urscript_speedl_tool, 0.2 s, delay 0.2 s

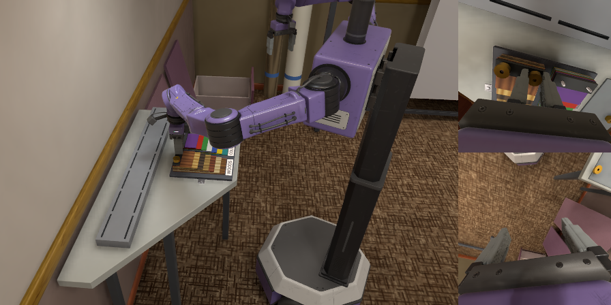R 233 677 1553, 0 100 0, -91 0 -42, 94. L -162 870 1106, 0 100 0, 0 0 100, 25. Base. Camera 935, 1 63 78, 100 -2 0

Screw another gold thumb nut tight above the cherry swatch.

speedl(in_tool([0.000, 0.000, 0.000, 0.00, 0.00, 0.00]), a=5) # right
rq_move(0) # right
speedl(in_tool([-0.002, -0.002, 0.001, 0.00, 0.00, 1.90]), a=5) # left
rq_move(212) # left
set_base([0.000, 0.000, 0.00])
